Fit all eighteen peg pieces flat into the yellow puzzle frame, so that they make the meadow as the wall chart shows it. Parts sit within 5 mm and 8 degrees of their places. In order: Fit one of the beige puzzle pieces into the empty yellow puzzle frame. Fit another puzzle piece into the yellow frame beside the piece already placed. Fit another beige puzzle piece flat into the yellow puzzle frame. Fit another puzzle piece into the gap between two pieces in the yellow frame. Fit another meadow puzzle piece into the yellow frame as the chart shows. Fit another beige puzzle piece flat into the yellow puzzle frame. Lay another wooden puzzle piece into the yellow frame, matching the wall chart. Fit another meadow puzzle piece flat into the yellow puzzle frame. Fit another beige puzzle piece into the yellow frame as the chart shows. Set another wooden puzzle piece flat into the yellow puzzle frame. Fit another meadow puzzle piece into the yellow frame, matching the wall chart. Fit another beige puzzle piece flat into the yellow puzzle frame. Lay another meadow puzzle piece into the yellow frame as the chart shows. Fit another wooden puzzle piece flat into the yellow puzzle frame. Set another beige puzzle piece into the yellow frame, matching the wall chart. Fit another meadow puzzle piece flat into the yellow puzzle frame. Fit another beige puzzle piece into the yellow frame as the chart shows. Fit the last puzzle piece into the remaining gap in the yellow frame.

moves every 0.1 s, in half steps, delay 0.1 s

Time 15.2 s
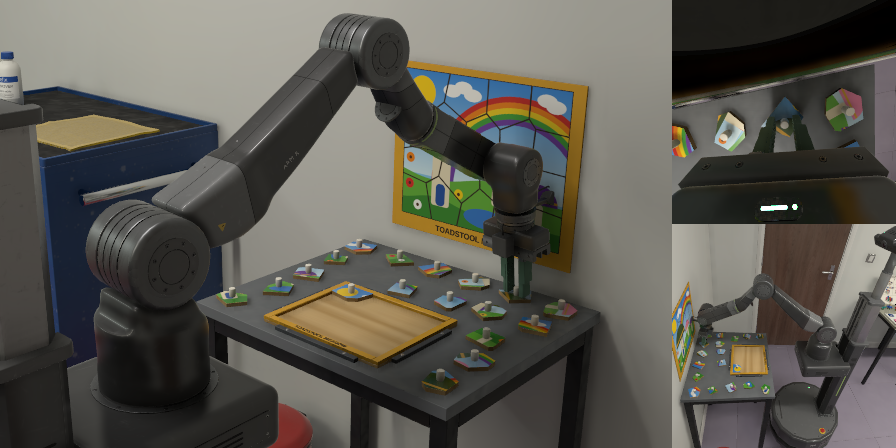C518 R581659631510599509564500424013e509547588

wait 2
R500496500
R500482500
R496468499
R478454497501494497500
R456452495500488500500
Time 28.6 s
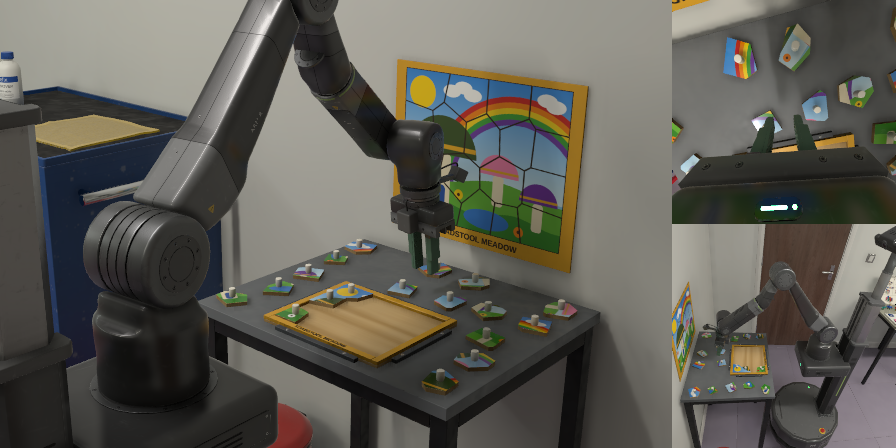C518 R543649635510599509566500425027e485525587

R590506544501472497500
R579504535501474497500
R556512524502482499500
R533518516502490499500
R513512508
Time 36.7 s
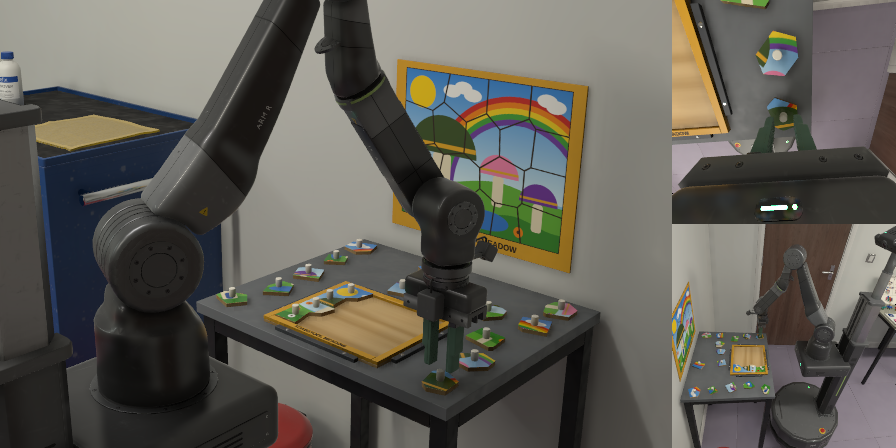C518 R538654551500600501574500433027e496513550

hold
R498500501
hold
R498498501
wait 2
R498512501
R498522501
R498522501
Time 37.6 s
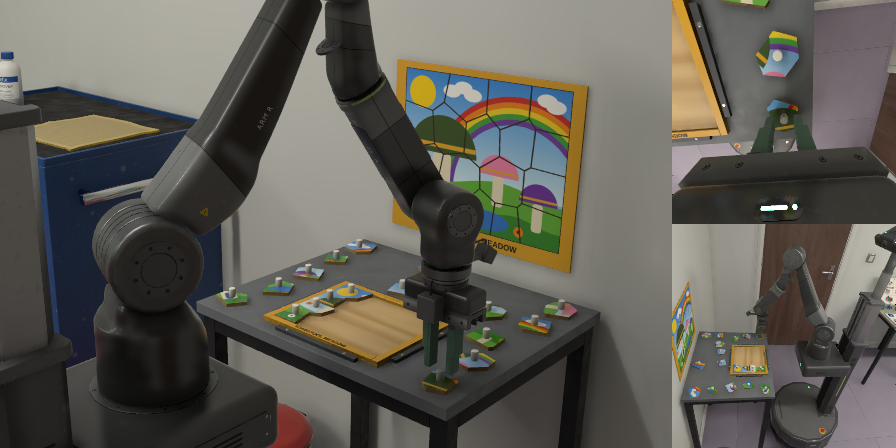C518 R538656551500600501574500433027e497513550

R497516499
R497508499
R497502499498500501473
R498500501
R498500501
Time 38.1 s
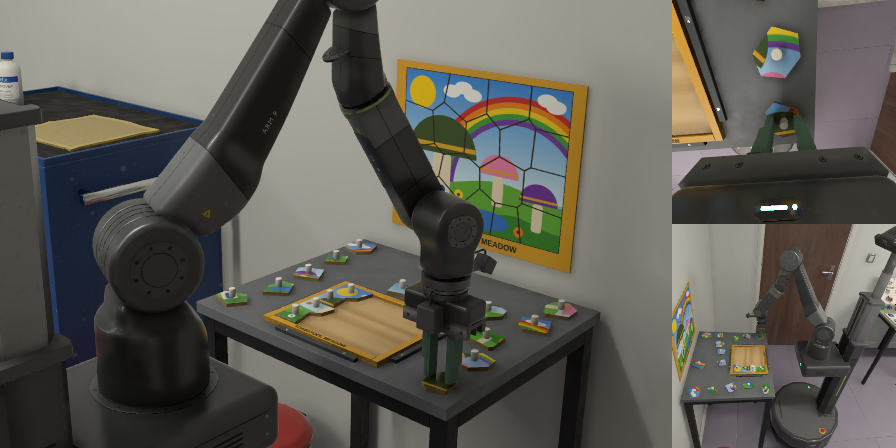C518 R538659551500600500574500433027e500516552

hold
hold
hold
R497496499
R497484499
R497468503
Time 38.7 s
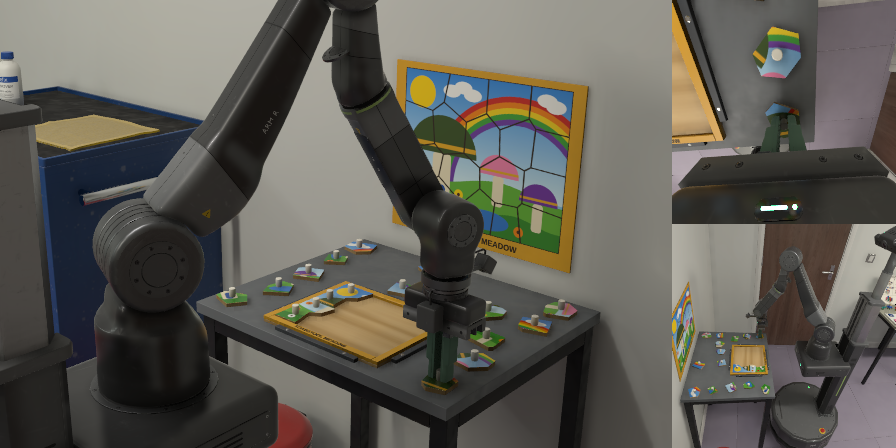C518 R538658551500600500574500433010e500516552

R490456519
R479452537500502500500
R464466566500504500500
R454482591502504499500
R448492604500504500500
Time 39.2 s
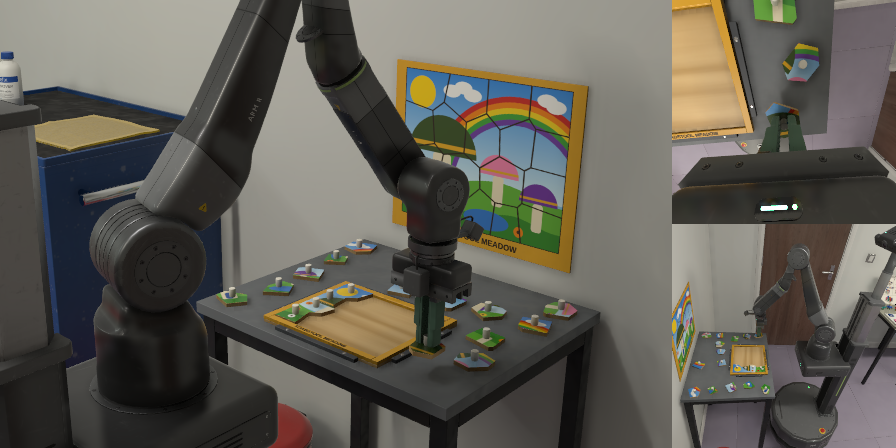C518 R533649562500600499573500431010e489510553

R447494606500506500500
R446496609502506499500
R446500609503504501500
R446502609503504501500
R447504606502506499500
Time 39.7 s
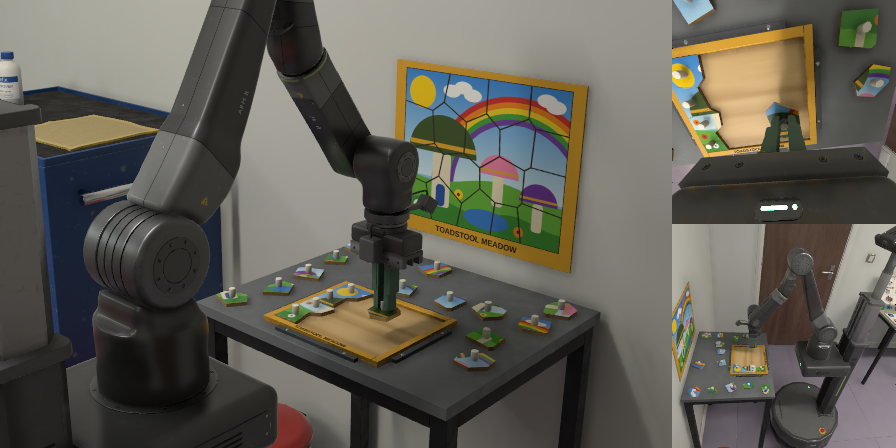C518 R517648595500600499569499428010e476510570

R451506599
R457508586501504502500
R471508562
R483512536
R492524513
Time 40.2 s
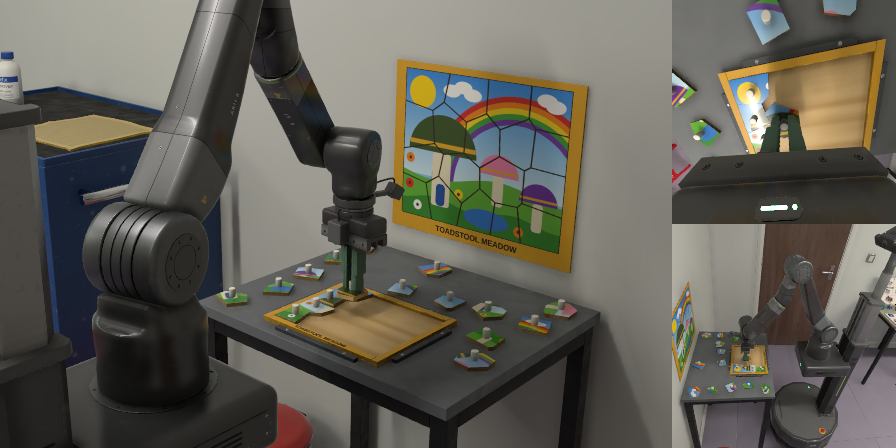C518 R508650614500600499567499425010e471513579

R497532503
R499522498
hold
hold
hold
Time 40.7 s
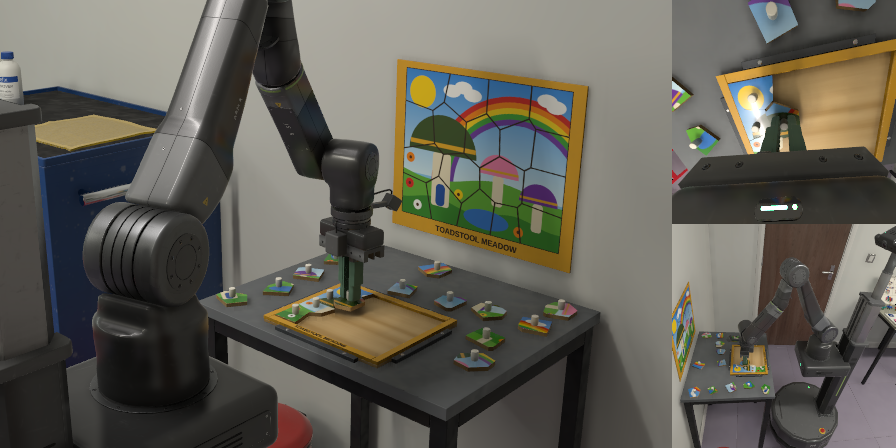C518 R507655615500600500567500425010e472517584

hold
hold
hold
R501498497
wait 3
R499502498
R500504500
R500508500502502499500
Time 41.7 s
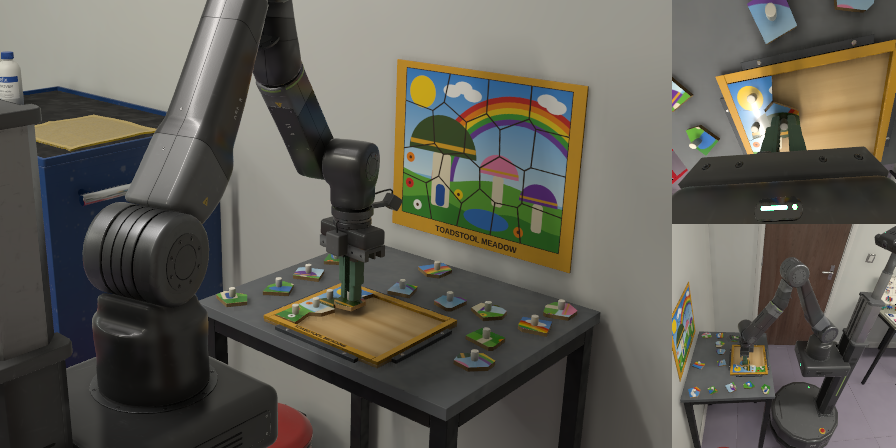C518 R507655615500600500567500425010e472517584

R497510499
R496508499500500500500
R494504502
R496504501
R500502500500500500517
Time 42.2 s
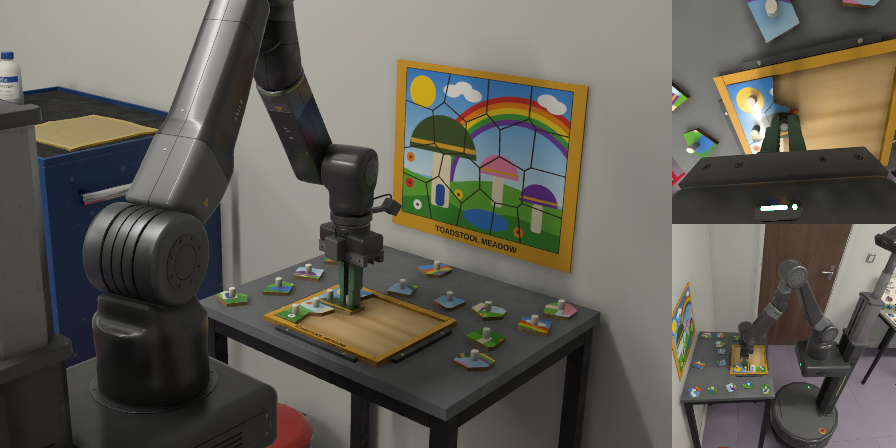C518 R507657615500600500566500425010e472518586

R499500498
hold
hold
hold
R499500498
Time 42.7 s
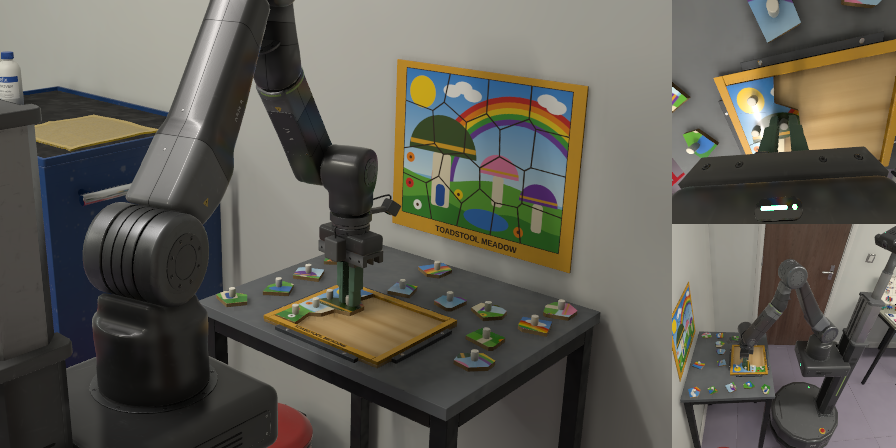C518 R507658616500600500566500425025e472518586

R499496498
R499480498
R499464503
R502466516502498499500
R503474537501496497500
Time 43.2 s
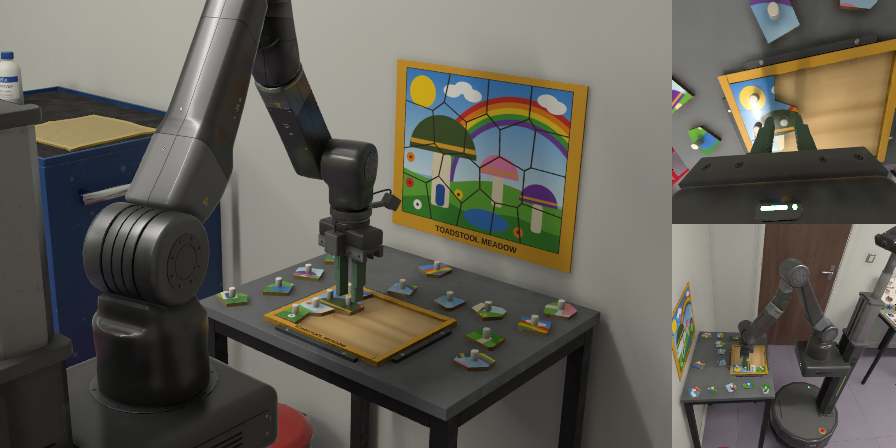C518 R507654616500600500566500425027e471516583

R506484564501494497500
R508490586503492497500
R509494601505490496500
R509492605505490496500
R509494605505490496500
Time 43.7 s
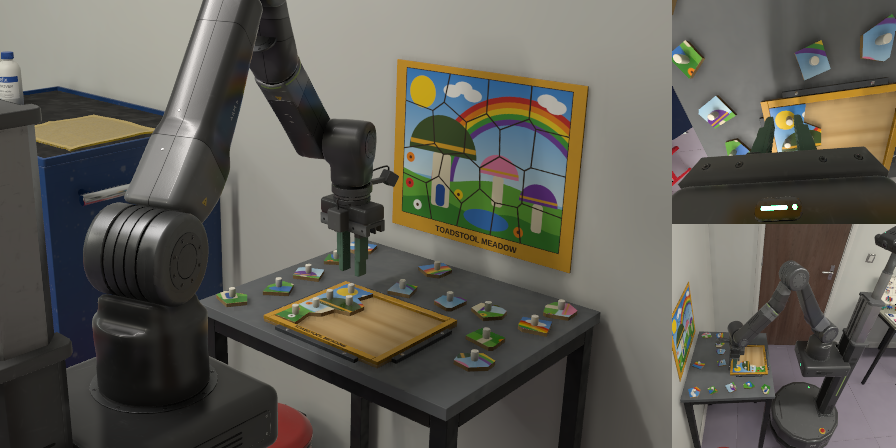C518 R508650635503600502571500429027e469519589

R510496603505492496500
R510498603505492496500
R510500603507490495500
R510502605507490495500
R510504603505490496500
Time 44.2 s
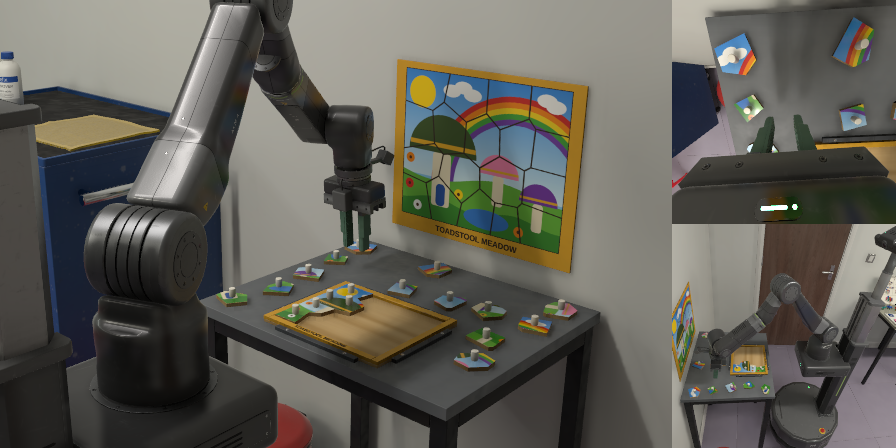C518 R511649664506600507577500436027e468531602

R509506595505490496500
R509506582506492498500
R506512557506496498500
R503518533504498499500
R501512515502498499500
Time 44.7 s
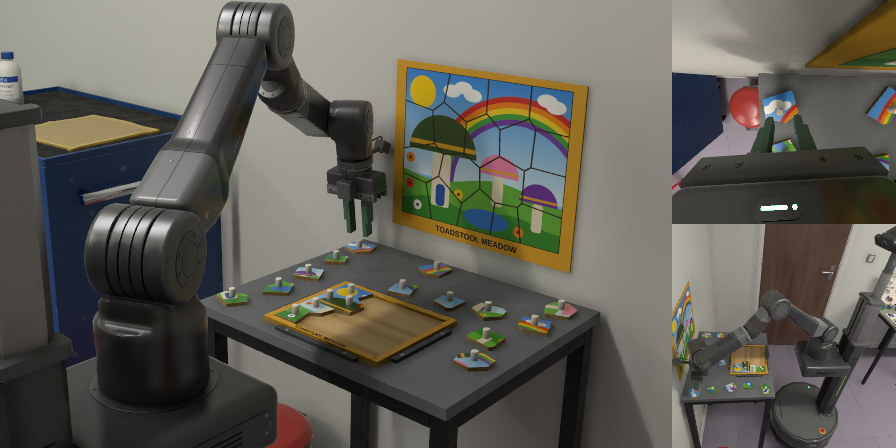C518 R513653689508599511581500442027e469547614

hold
hold
hold
hold
hold
R501508496
